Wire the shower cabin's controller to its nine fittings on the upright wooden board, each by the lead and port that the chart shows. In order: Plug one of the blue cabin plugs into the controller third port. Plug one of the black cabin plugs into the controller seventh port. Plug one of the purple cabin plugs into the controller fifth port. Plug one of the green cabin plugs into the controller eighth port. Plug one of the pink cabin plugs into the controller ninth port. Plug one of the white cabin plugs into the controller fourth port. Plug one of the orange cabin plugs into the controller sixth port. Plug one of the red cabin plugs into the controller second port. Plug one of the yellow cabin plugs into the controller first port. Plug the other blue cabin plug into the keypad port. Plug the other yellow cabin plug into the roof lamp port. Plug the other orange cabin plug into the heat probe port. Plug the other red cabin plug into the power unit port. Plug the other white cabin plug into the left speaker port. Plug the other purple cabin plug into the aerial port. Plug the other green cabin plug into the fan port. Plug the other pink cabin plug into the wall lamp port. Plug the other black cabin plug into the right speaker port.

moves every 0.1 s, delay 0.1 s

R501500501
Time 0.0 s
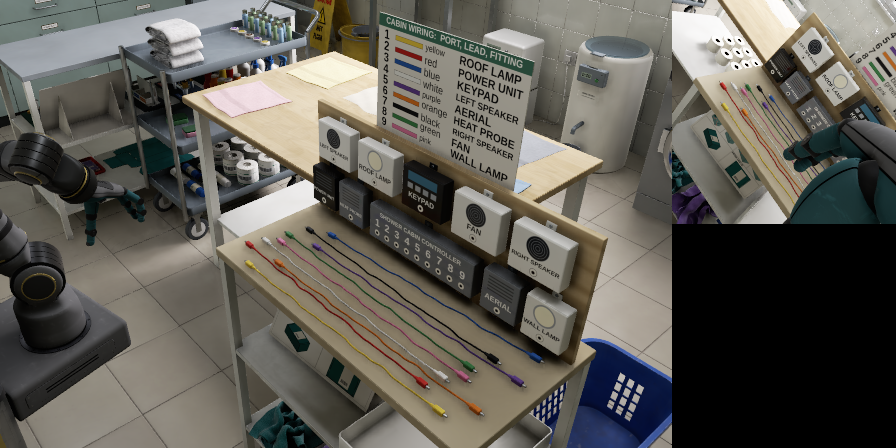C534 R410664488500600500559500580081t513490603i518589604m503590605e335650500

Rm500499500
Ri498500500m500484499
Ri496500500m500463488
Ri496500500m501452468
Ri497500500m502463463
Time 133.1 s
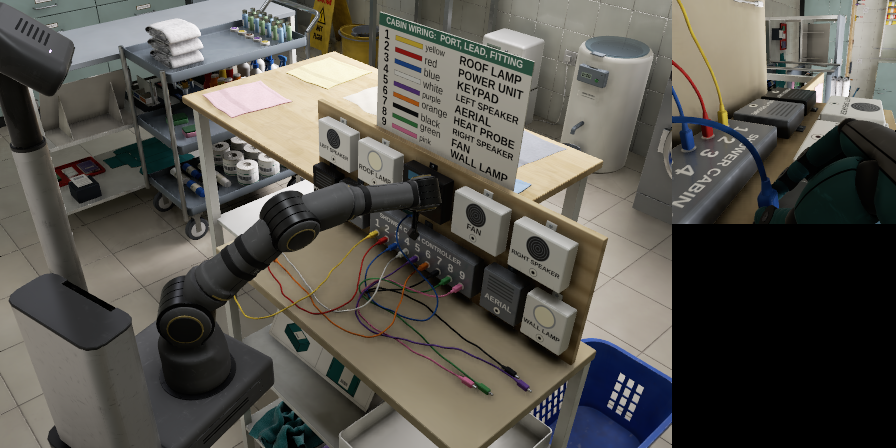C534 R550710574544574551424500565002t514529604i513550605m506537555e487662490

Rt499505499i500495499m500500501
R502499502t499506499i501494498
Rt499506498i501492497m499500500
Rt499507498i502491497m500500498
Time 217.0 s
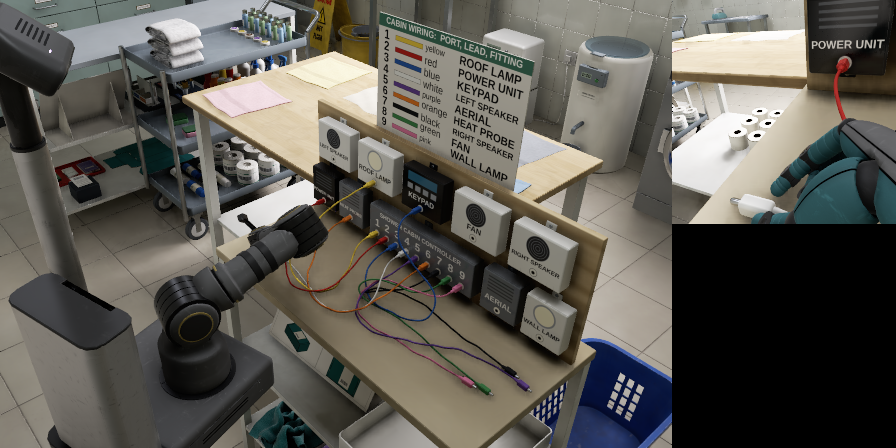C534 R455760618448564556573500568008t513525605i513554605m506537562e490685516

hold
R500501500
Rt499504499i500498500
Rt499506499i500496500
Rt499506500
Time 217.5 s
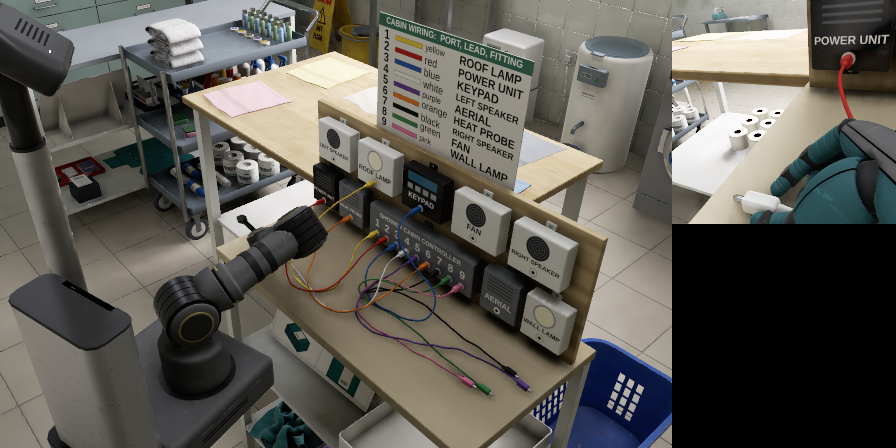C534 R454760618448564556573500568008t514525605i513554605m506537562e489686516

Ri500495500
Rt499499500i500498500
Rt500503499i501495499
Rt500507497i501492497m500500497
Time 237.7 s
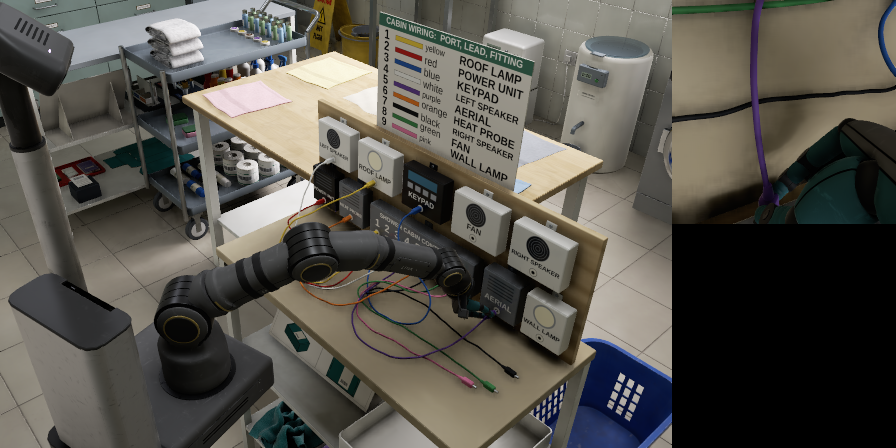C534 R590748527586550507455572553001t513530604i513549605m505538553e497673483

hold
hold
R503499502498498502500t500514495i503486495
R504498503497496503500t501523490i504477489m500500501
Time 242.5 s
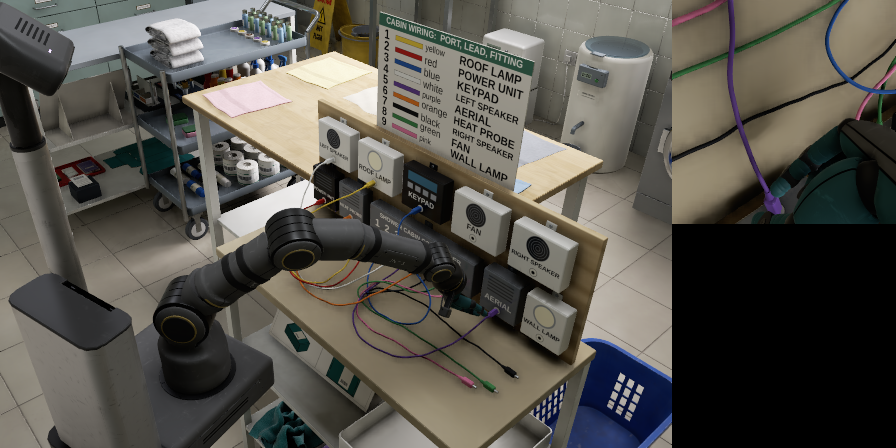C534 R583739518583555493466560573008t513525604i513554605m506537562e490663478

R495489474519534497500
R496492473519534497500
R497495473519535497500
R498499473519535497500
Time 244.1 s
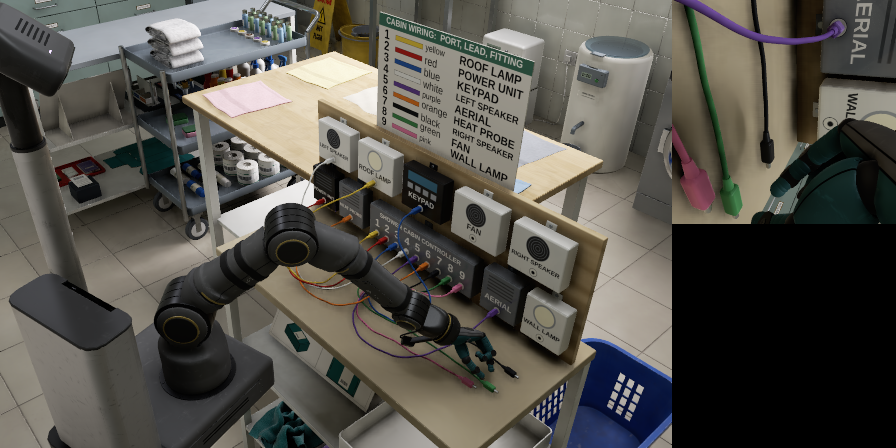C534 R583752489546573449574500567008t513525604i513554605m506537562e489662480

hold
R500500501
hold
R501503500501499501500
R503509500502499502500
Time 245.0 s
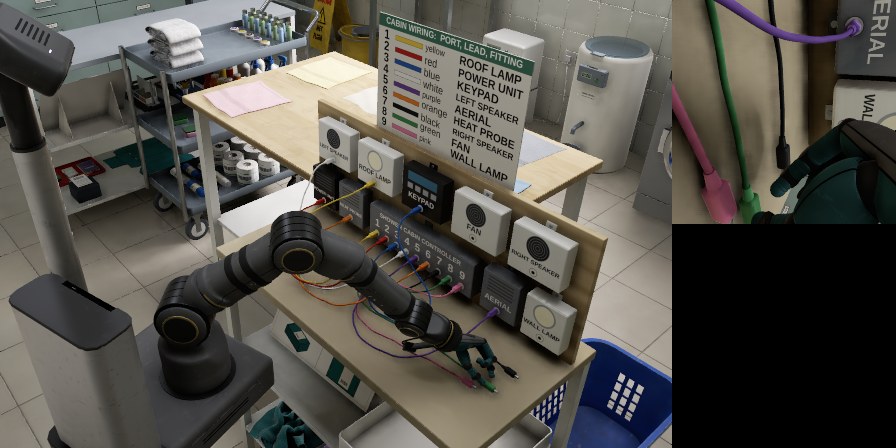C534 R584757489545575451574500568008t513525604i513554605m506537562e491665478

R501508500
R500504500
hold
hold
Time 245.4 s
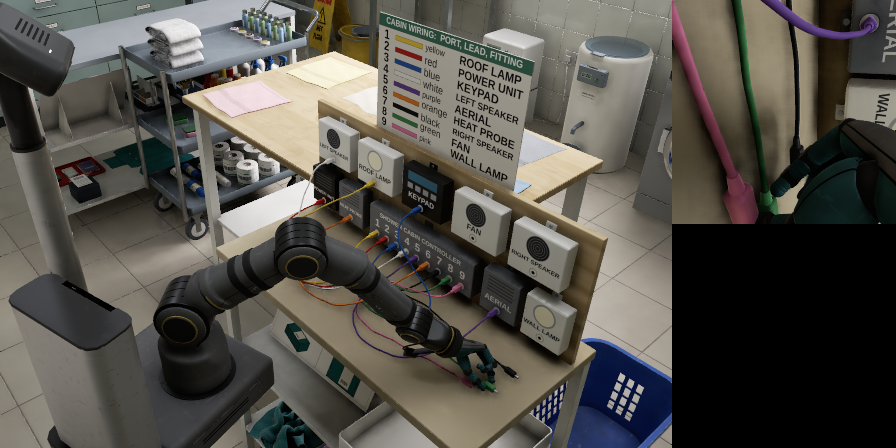C534 R585760489545575452574500568007t513525604i513554605m506537562e493667477

R500500500500500501500t500503500i501495500
hold
Ri501495500
Rt500503501i501494500
Ri501494500
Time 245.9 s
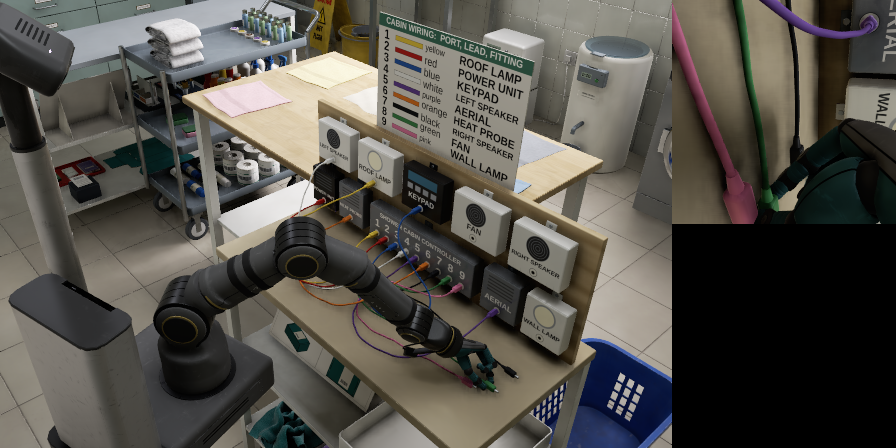C534 R585760489544575452574500568003t513527604i513550606m506537562e493667478

Rt500501500i500497499
Rt500505498i501493497m500500499
Rt501509496i502490495m500500497
Rt501511496i502489496
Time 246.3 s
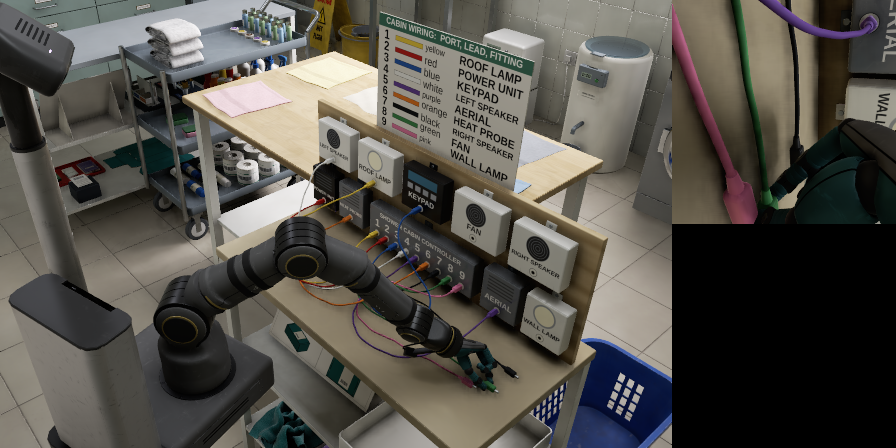C534 R585760489544575452574500568002t513528604i513548605m506537561e493667478

Ri502489496m500500497
Rm500500497
hold
Rm500500497
hold
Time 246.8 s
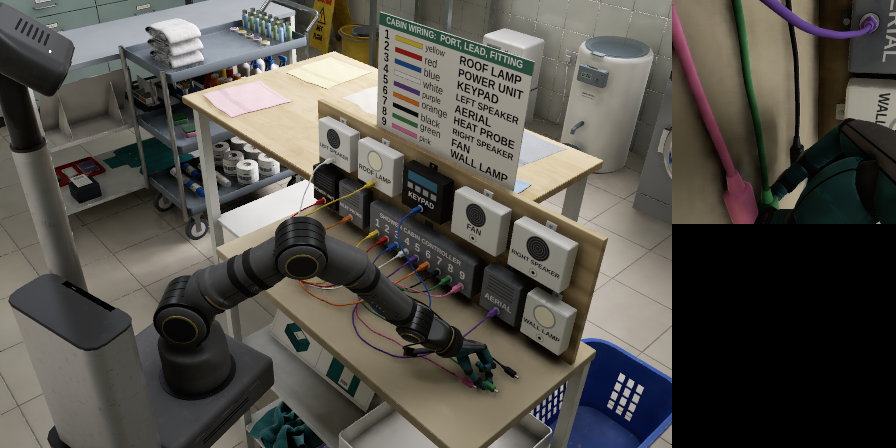C534 R585760489544575452574500568001t513528604i513548605m506537556e493667478

R500499501
R499491500499497500500t501511496m500500498
R498480501497494500500
R497467506493487500500t501508498i501492498m500500498
R495459514489481501500t501504499i501495499m500501499
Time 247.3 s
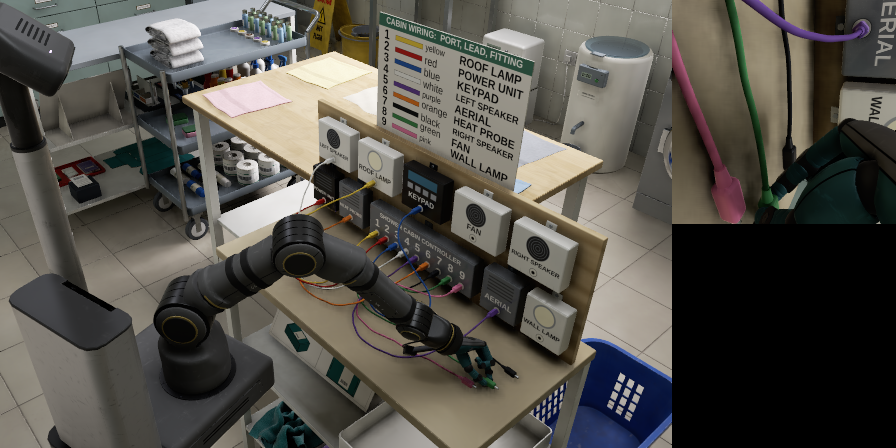C534 R584757489546575452571501570001t513529604i514548605m506537554e492666477

R494455522486474502500
R494453528484470502500m500500501
R493454531483468502500t501506499i501493498
R493455532482468502500t501507498i501492497
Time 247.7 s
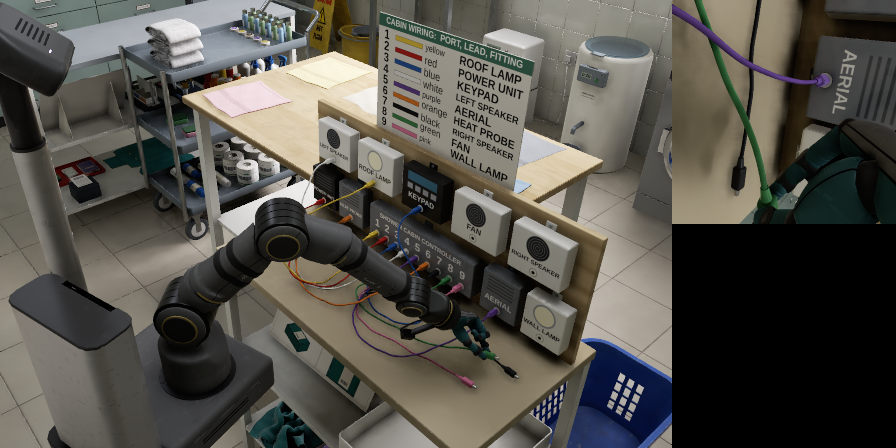C534 R582740498561567457545516588002t513528604i514549606m506537554e483656478

R491456535482467502500t501509498i501491497m500500499
R489458537483467502500t501510497i501490496
R487460539483467502500t501511496i501489496
R484463541483467502500t501512496e487490505
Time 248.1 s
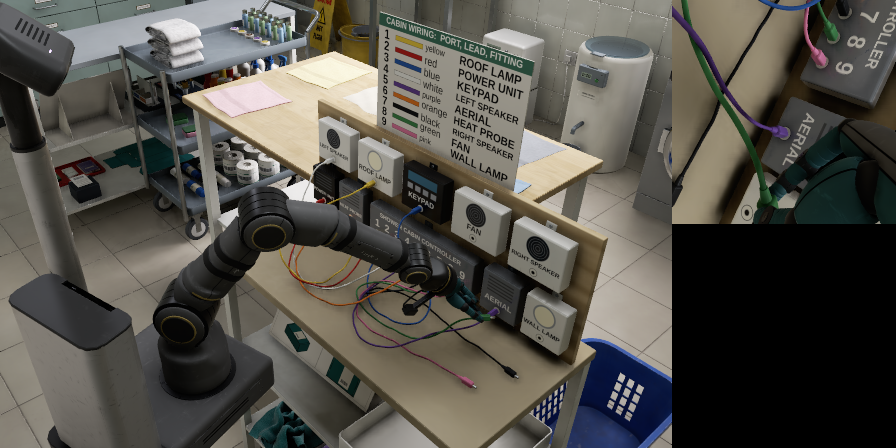C534 R579728508572561467515532593002t513528604i514548606m506537554e479652477

R482465545482467502500m500501499
R480468548482467502500
R479469549482467502500
R481471549483468502500
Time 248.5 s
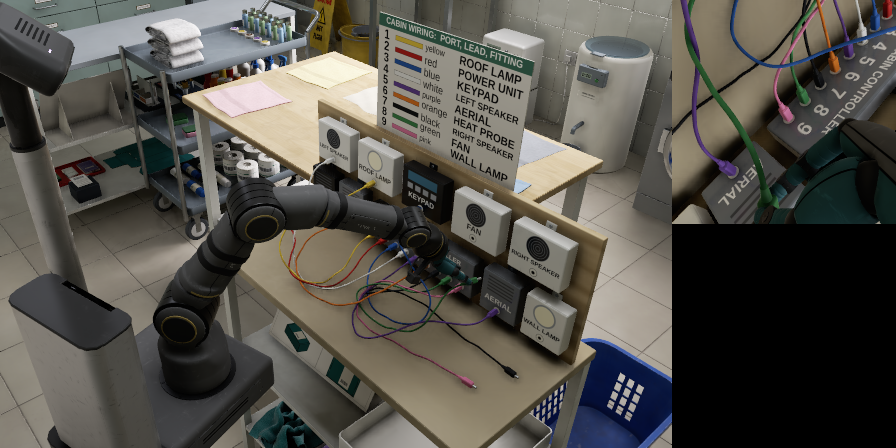C534 R573717522581557484481551584002t513529604i513548606m506538553e475649480

R490478547485470502500
R500486543487474501500
R510495535490481501500
R514501525493487501500
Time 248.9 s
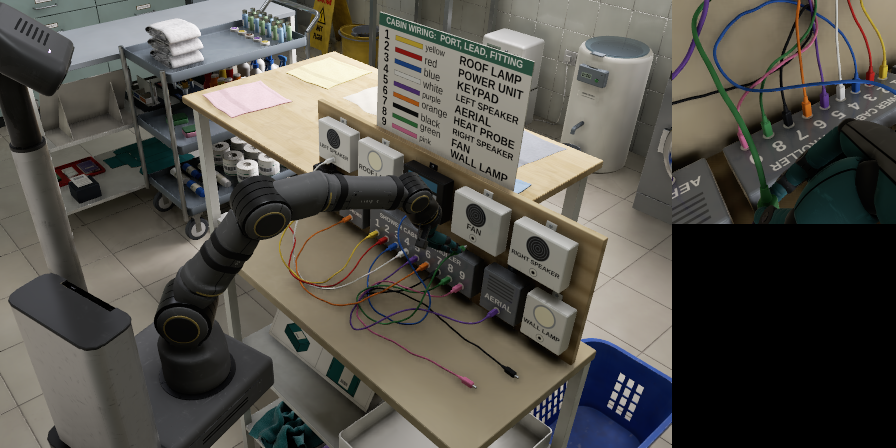C534 R570710539582557503454564562002t513529604i513548606m506538553e478652485

R511503515
hold
Rt501508498i502492498
Rt501505499i501495499m500499501
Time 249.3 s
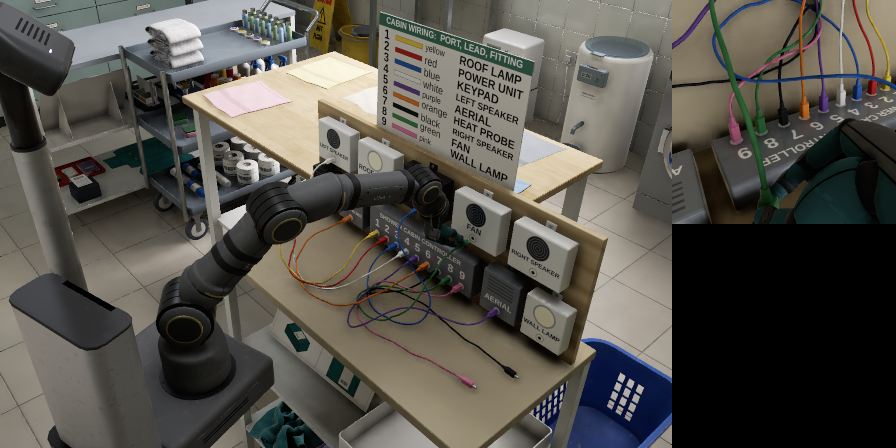C534 R573711543582557506450565557002t513529604i513548606m506538553e482655487

hold
Rt500504499i500494498m500499502
hold
R501499500
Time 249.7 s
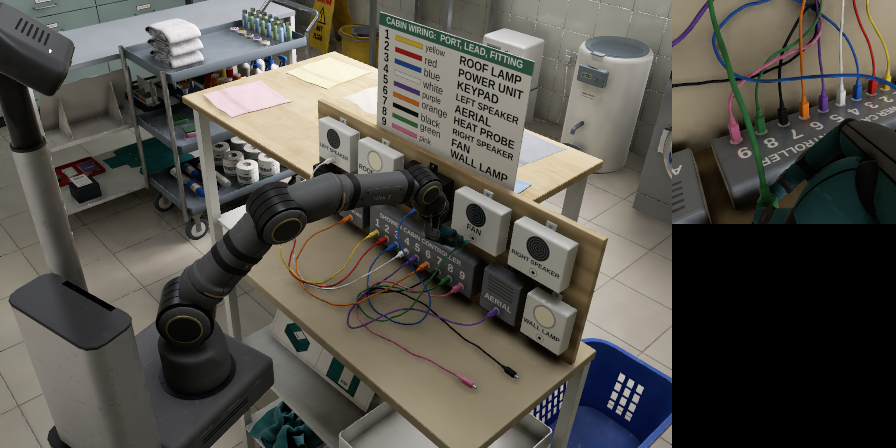C534 R573711543582557506450565557002t513528604i513549606m506537554e482655487

R503499502
R505499503
R506499505
R506499505
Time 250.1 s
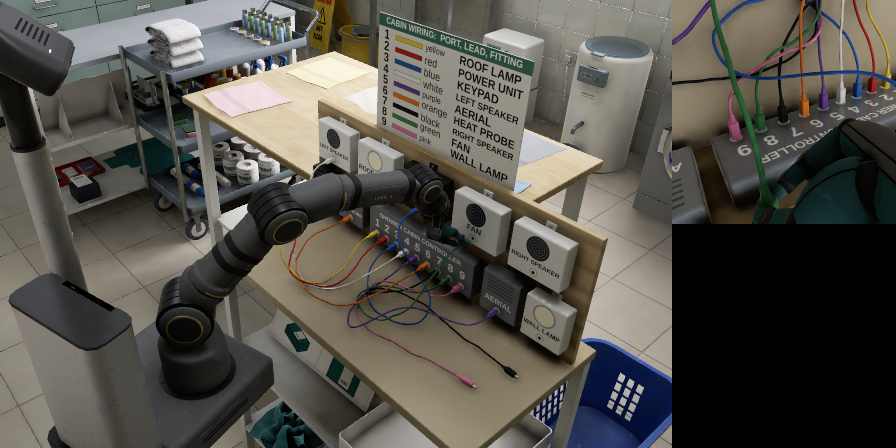C534 R574710543582557506450565557002t513528604i513549606m506537555e483656488

R506499505
R505499504
R504499503t500506498i501493498m500500501
Rt499508497i501492497m499500500
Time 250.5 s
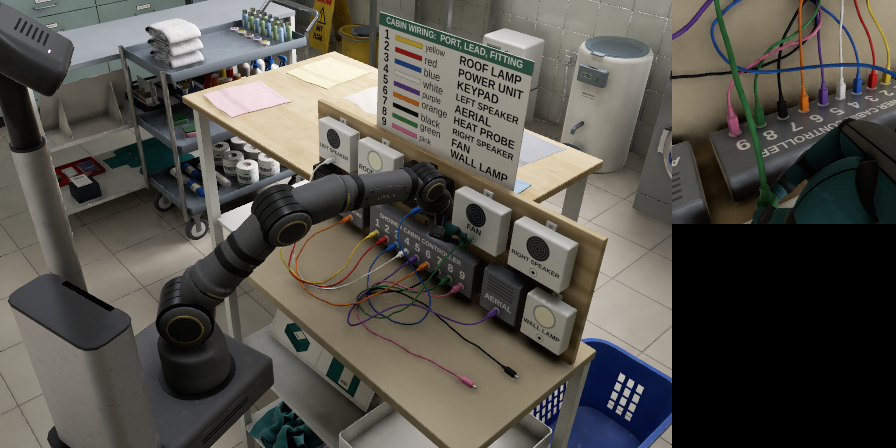C534 R575710545582557506450565557002t514528604i513548606m506537555e484658489

Rt499509497i501491497m500500499
Rt499509497i502490496
Rt499510497i502489496m500501498
Rt499511497i502488496
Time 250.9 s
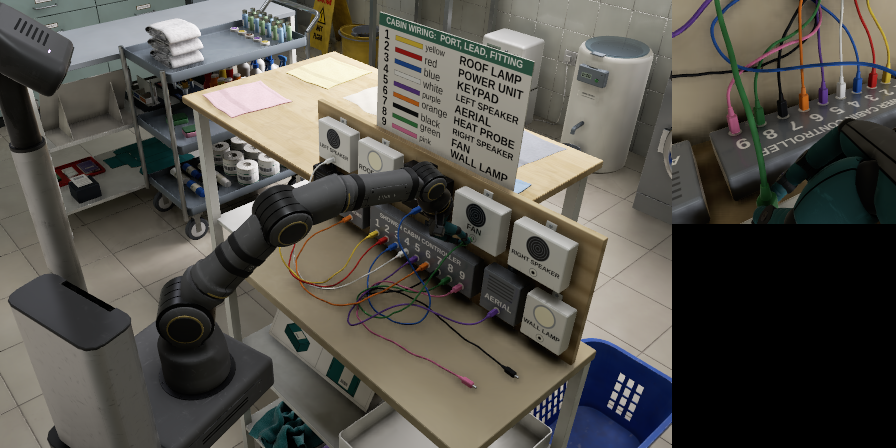C534 R575710545582557506450565557001t514529604i513548606m506537554e485658489

R503500502499498500500t500519493i503481492
R504500503498496502500t502528486i506472484
R505500504497495503500t502529485i506470483
R505500504497494504500t502529485i505470482
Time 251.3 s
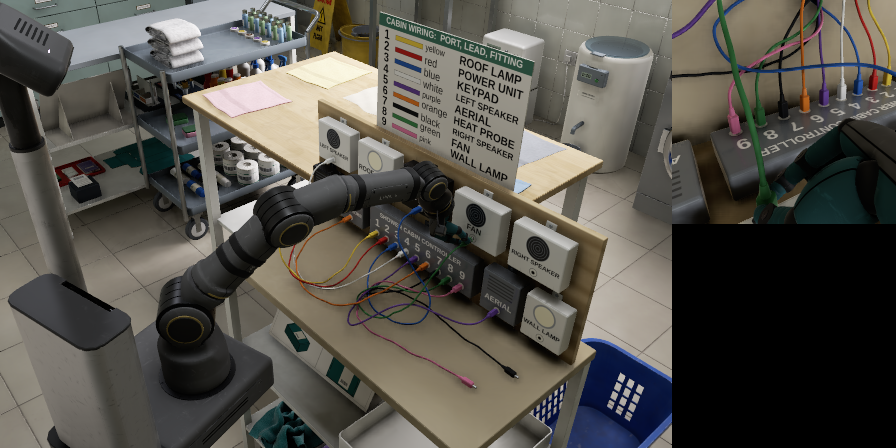C534 R575710545581559507448566554000t514530604i514548606m505538553e486660490

hold
hold
hold
hold
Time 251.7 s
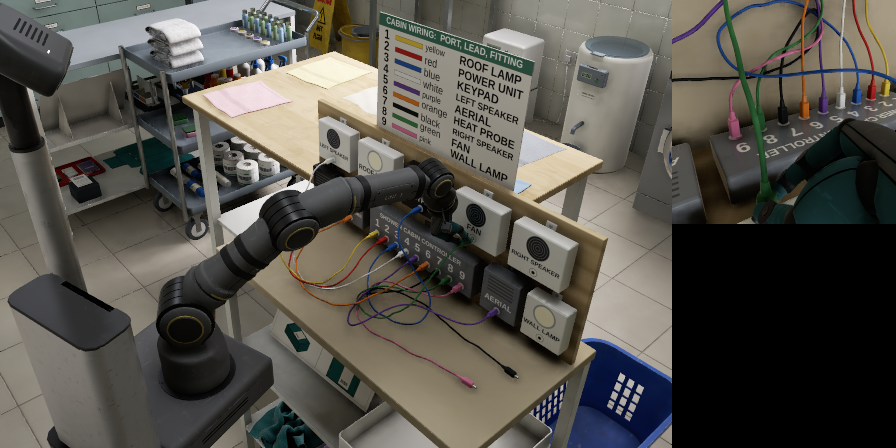C534 R576710545579561509444565551000t516530604i514548606m505538553e487662491

R504500504499498501500
R506499505499497501500
R508499506498496502500
R509499507498496502500
R509499506498496502500t498527486i506469482
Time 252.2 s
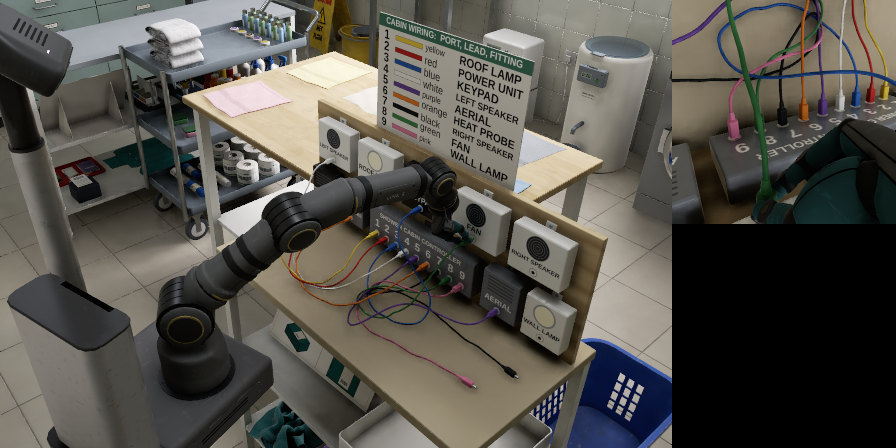C534 R576710546577562510441565548000t517531603i514548606m505538553e489665493

R508500506
R506500505
R506500505500499500500
Rt500527486
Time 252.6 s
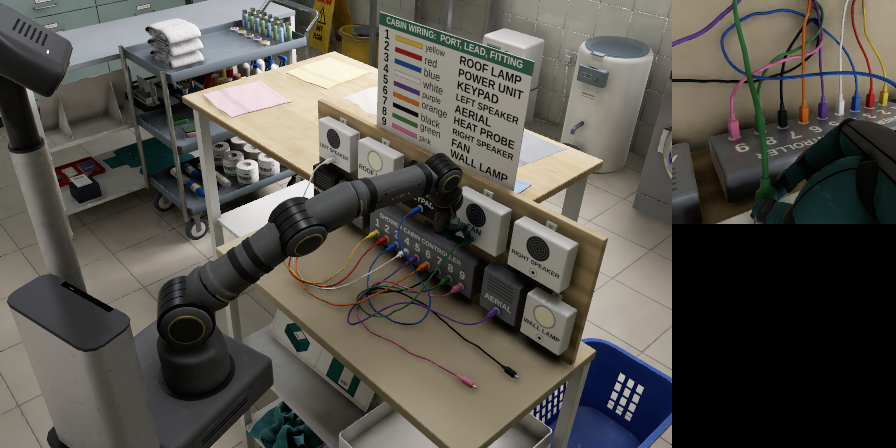C534 R577710546576564511439565545000t517531603i514549606m505538553e491668494

hold
hold
hold
R502500501t499514495i503483493
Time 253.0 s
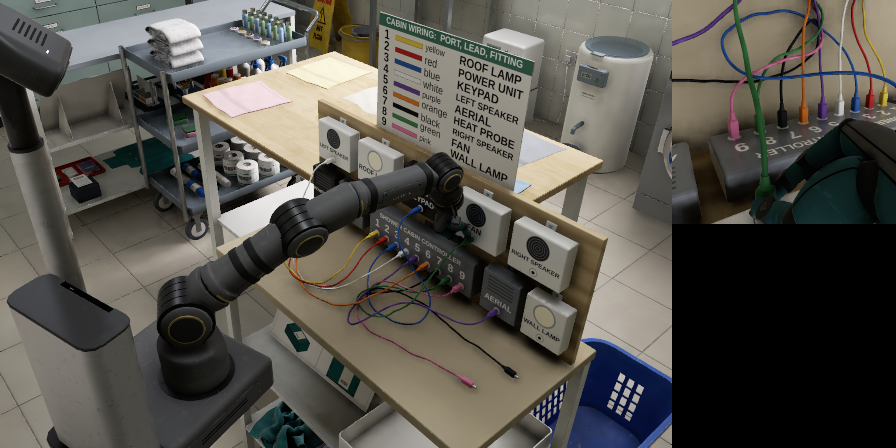C534 R577710546576565511438565545000t519531603i514549606m505538553e491668495

R499500499t499500500i500499500
R498500498t499499500i499501500
Rt498499500i496501500
Rt499498499i499501499
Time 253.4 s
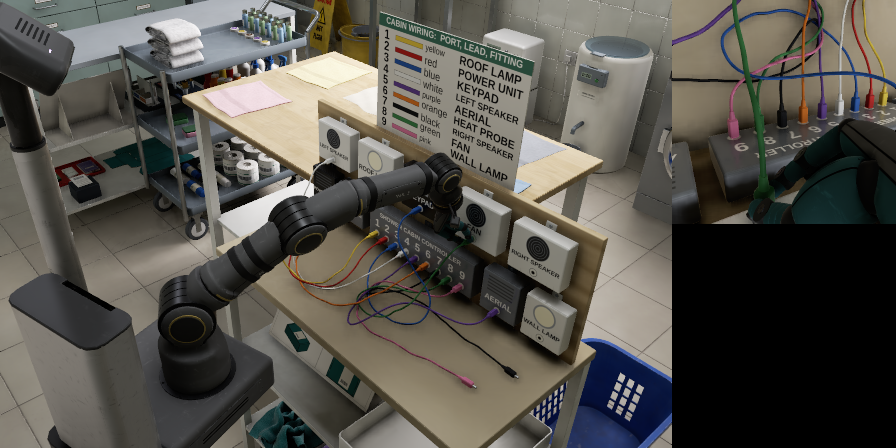C534 R577710546576564511439565545002t519529604i515551606m505538553e491666494

Rt500498500i499502499
Rt500497500i499503499
hold
R495497499t498499500i499502500m500500502
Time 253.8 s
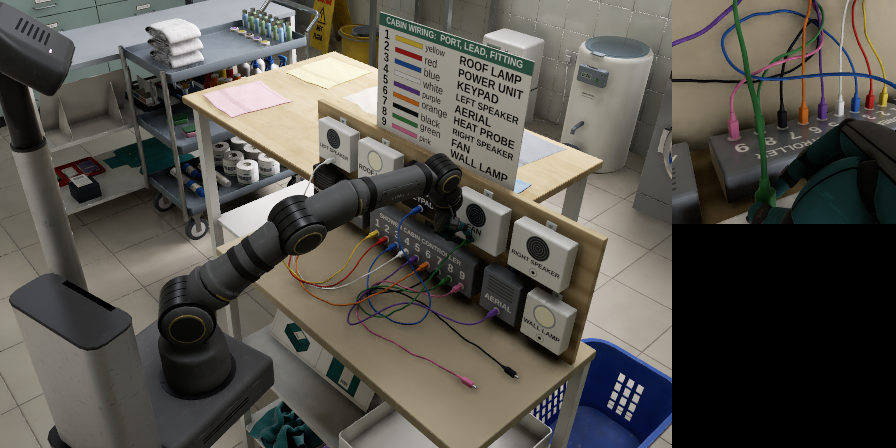C534 R577710546576564511439565545007t518527603i513554605m505538553e490666493

R488491497t496499501m500499505
R483487490503505499500t496499501m500499504
R483487479507513498500t497498501m500499506
R487493468511521498500t498499500
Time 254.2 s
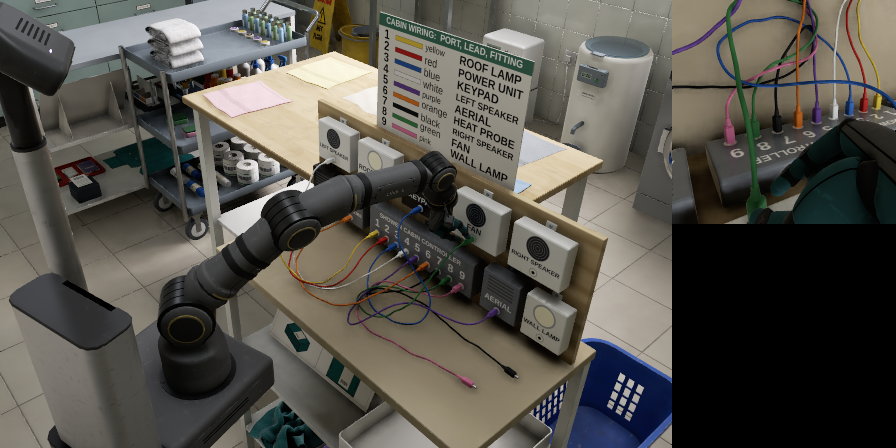C534 R573707544577563510440565547008t515526604i513555605m505537557e488662491

R493499460514527497500t498499500m500500504
R499504456516531497500
R502506455517533496500m500500502
R503508454517534496500
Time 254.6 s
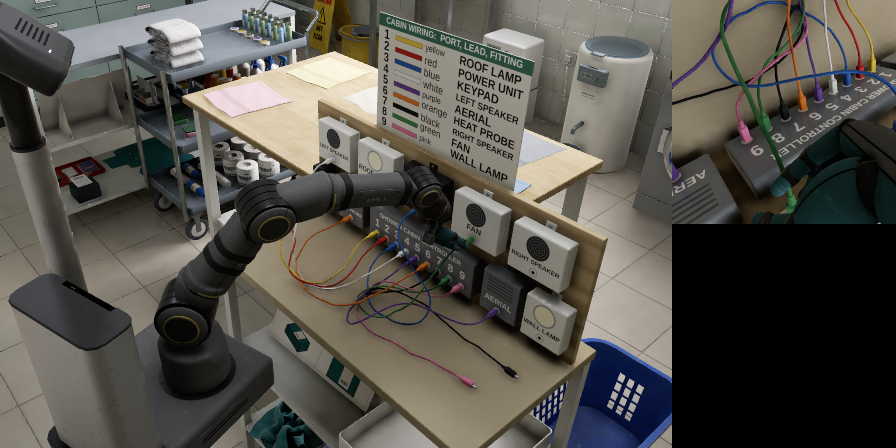C534 R572707530580560495463555575008t513525604i513555605m505537562e476650481

R503510455517534496500
R502514456517534496500
R501519458518534496500
R500526460518534496500
